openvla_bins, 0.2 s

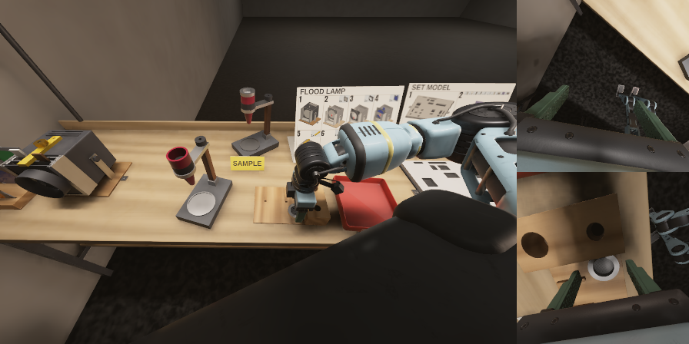R 126 113 558, 1 66 75, -2 75 -66, 75. L -552 109 174, 0 66 75, 92 -29 25, 110. Base. Head -22 48. Camera 1344, 0 -66 -75

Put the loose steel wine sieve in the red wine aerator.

128 138 139 128 128 128 175 128 128 128 128 128 128 255 128 128 128 128 128
